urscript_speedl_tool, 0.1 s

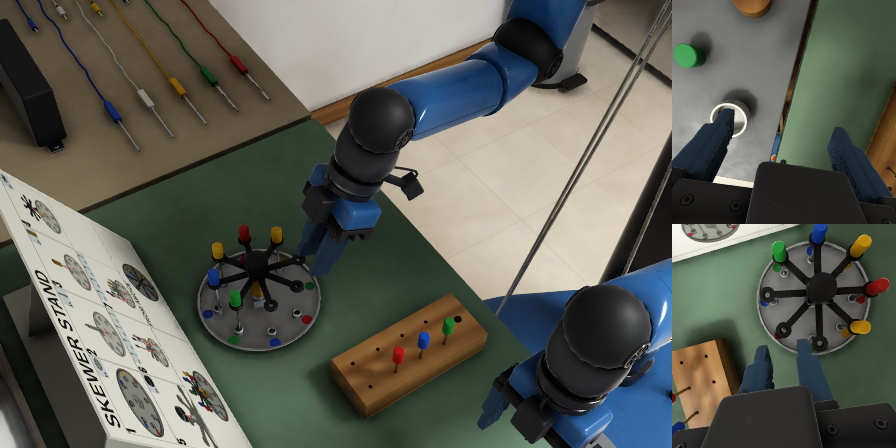R -3 831 641, -33 93 -18, -48 0 88, 26. L 230 824 371, -14 98 -10, -59 0 80, 94. Base. Camera 954, 2 77 64, 100 -3 0

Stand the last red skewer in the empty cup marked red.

speedl(in_tool([-0.040, -0.224, -0.020, 0.02, -0.03, -0.02]), a=5) # right
rq_move(183) # right
speedl(in_tool([0.000, 0.000, 0.000, 0.00, 0.00, 0.00]), a=5) # left
rq_move(0) # left
set_base([0.000, 0.000, 0.00])
